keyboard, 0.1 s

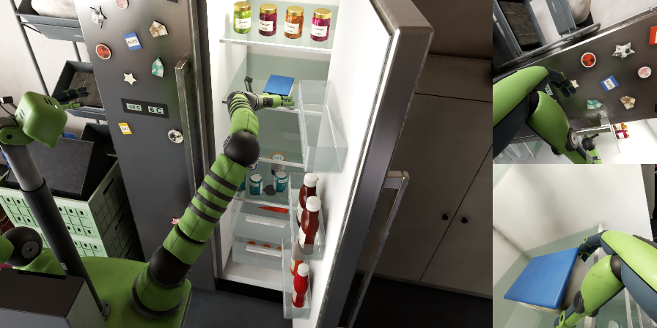R 123 876 1406, 20 47 86, 97 0 -23, 101, tips 14 -16 145, 24 100 143, 6 101 143. L -500 651 1042, 94 -10 34, 30 -25 -92, 118, tips 15 27 141, 23 -110 144, 6 -110 144. Camera 2161, 0 66 75, 100 -1 0

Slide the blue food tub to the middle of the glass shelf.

R> z7 thumb 0 -1 -1 index 0 1 0 middle 0 1 0
